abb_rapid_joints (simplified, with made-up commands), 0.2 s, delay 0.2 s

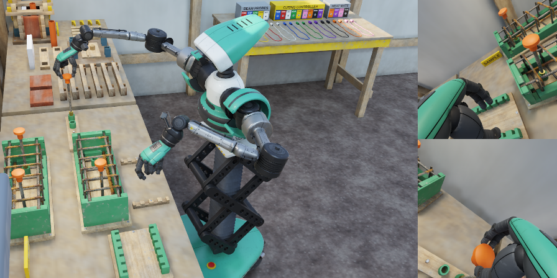R joints 119 66 -104 68 91 -63 9, 603 -493 302, 0 0 -100, 99 -11 0, 36, tips 15 20 124, 24 70 126, 6 71 125, -10 43 56, -22 42 51. L joints 88 82 -67 125 71 -78 47, 462 301 274, 0 0 -100, -100 -6 0, 41, tips 15 -19 125, 24 -74 125, 6 -74 126, -9 -40 65, -21 -39 60. Torso joints 268. Base. Camera 877 1527 1284, -38 -74 -55, -91 41 7
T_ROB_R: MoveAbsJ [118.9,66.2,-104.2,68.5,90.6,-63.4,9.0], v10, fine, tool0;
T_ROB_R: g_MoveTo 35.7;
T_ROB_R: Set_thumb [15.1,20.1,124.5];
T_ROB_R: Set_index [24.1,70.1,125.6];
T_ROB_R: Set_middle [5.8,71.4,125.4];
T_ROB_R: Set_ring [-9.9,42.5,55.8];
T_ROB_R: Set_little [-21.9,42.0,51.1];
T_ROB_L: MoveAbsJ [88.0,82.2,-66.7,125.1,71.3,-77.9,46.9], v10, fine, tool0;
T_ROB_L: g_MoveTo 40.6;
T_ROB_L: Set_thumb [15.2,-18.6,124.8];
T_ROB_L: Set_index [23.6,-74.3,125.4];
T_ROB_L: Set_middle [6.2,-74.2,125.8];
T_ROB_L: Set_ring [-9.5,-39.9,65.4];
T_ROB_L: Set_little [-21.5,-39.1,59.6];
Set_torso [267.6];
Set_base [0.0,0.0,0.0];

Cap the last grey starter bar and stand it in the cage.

T_ROB_R: MoveAbsJ [117.2,64.8,-102.1,55.6,95.4,-64.3,-3.7], v300, fine, tool0;
T_ROB_R: g_MoveTo 21.3;
T_ROB_R: Set_thumb [16.2,41.2,119.4];
T_ROB_R: Set_index [22.5,59.2,122.5];
T_ROB_R: Set_middle [5.4,60.3,122.2];
T_ROB_R: Set_ring [-10.1,42.1,56.2];
T_ROB_R: Set_little [-21.5,42.0,51.1];
T_ROB_L: MoveAbsJ [88.0,82.2,-66.7,125.1,71.4,-77.9,46.9], v10, fine, tool0;
T_ROB_L: g_MoveTo 40.4;
T_ROB_L: Set_thumb [15.3,-18.7,124.8];
T_ROB_L: Set_index [23.4,-74.0,125.3];
T_ROB_L: Set_ring [-9.5,-39.9,65.5];
T_ROB_L: Set_little [-21.1,-39.2,59.1];
